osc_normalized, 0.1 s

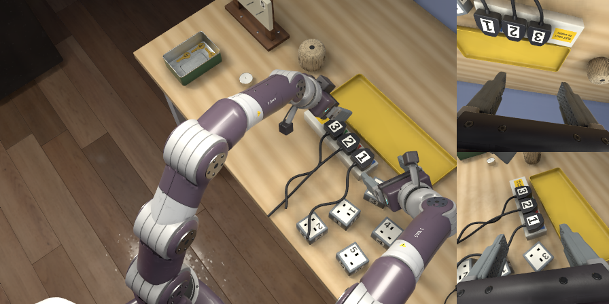R 603 148 144, 15 77 -62, 99 -15 6, 80. L 600 341 188, 57 2 -82, -4 100 -1, 80. Camera 151 -188 1293, 14 45 -88, 85 -51 -12

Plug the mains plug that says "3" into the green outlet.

done
